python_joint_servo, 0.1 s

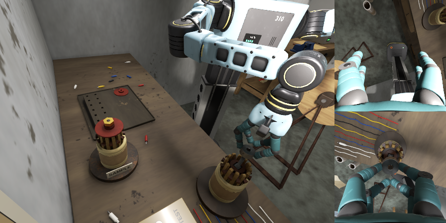R joints 79 34 -76 79 -101 96 -2, 554 -181 1062, 1 0 -100, -71 -71 0, 28, tips 19 -22 130, 19 23 131, -19 7 127, -19 -7 127. L joints 121 43 -93 104 -64 101 -27, 421 151 1259, 0 0 -100, 0 -100 0, 112, tips 19 66 131, 19 -66 131, -19 -66 131, -19 66 131. Torso joints 807. Base. Camera 819 -469 1390, -76 13 -63, 7 99 11
right.servo_j([1.385, 0.598, -1.328, 1.380, -1.756, 1.668, -0.030])
right.gripper.move(0.028)
right.move_thumb(0.019, -0.022, 0.130)
right.move_index(0.019, 0.023, 0.131)
right.move_middle(-0.019, 0.007, 0.127)
right.move_ring(-0.019, -0.007, 0.127)
left.servo_j([2.113, 0.754, -1.630, 1.816, -1.113, 1.767, -0.474])
left.gripper.move(0.112)
left.move_thumb(0.019, 0.066, 0.131)
left.move_index(0.019, -0.066, 0.131)
left.move_middle(-0.019, -0.066, 0.131)
left.move_ring(-0.019, 0.066, 0.131)
torso.move(0.807)
base.move(0.000, 0.000, 0.000)

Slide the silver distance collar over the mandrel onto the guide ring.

right.servo_j([1.381, 0.595, -1.330, 1.376, -1.759, 1.662, -0.031])
right.gripper.move(0.013)
right.move_thumb(0.019, -0.011, 0.127)
right.move_index(0.019, 0.005, 0.126)
right.move_middle(-0.019, 0.007, 0.126)
right.move_ring(-0.019, -0.005, 0.126)
